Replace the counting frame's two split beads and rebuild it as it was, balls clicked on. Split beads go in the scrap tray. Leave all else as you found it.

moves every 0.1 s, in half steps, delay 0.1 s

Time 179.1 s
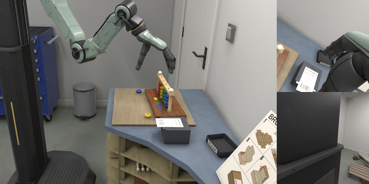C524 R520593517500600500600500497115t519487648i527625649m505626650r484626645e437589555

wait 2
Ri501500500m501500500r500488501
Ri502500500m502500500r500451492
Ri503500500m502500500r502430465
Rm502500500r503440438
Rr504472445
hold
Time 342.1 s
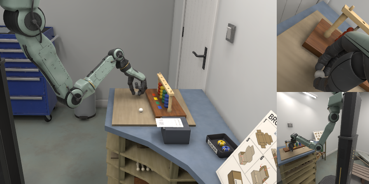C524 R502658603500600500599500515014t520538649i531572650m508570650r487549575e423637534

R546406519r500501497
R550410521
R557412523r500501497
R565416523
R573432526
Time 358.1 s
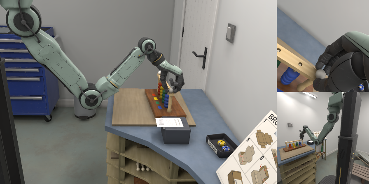C524 R544631550505600501599495515018t520537649i531575650m508574650r487548580e449630518

Rt500505498i499497499m500497498r500501499
R498500502t501511496i499495498m500495497r500500497
R498498500t501515495i499493497m499492496r500500496
R498496500
Ri499493498r500500496
Rm500492497
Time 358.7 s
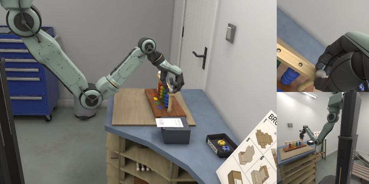C524 R544631550505600500599495515015t519539648i531573649m508574650r487548576e449630518

Rr500500497
R500496500r500501497
Rt501510498i499495499m500494498r500500498
Rt500503499i500498499m500498499r500500501
R498498500t500500499i500501500m500501500
Rt500500499
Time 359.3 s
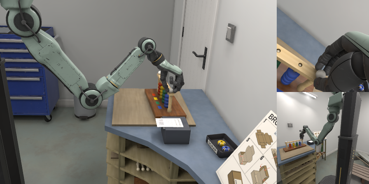C524 R544631550505600501599495515015t519539648i531573650m508573650r487548572e450630518

Rt500499500i500501500m500501500
R500500500i500501500m500501500
Rt500497500i500503499m500503499
Rt500493500i500508500m500508499r500500502
R500498500t500490501i499510501m500510500r500500504
R500480498t500488501i499512501m500511501r500500505
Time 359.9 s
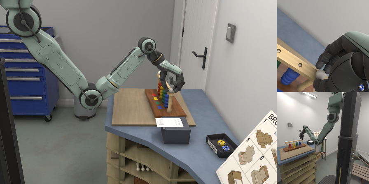C524 R544631550505600501599495515021t519536648i531576649m508577650r487549573e450630518

R498462498t500487500i499511500m500510500r500500504
R484456494502500498500t500489500i500511500m500510500
R468460491502500496500
R444468485500500492500r500500501
R426474482500500492500
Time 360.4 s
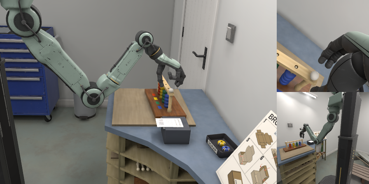C524 R540622549507600501599493515058t519518649i531595650m508595650r487548579e451629519

R415480478502500492500
R417486478502500492500
R432492482502500494500
R452496487500500496500
R476500495
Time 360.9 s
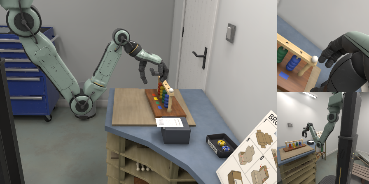C524 R520616543517599503597483515060t519517649i531596650m508596650r487548580e438637516

R494500500
hold
R500500500
hold
hold
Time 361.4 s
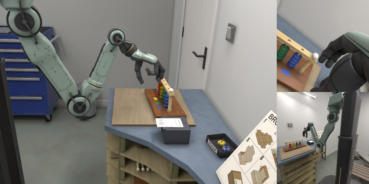C524 R517616543517599503597483515060t519517649i531596650m508596650r487548580e436638515

hold
R500498500
hold
hold
hold
